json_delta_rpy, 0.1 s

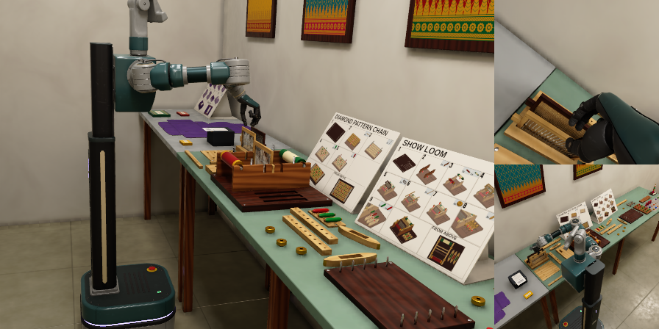R 557 57 953, 0 -1 -100, 100 1 0, 17, tips 15 30 125, 24 62 125, 7 63 126, -10 40 66, -21 39 59. Base. Camera -195 -2113 1348, 32 92 -25, 95 -31 5

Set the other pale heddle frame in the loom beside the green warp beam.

{"arm": {"position": {"x": 0.4, "y": 0.2, "z": -4.3}, "rotation": {"roll": 0.4, "pitch": -0.3, "yaw": 0.5}}}
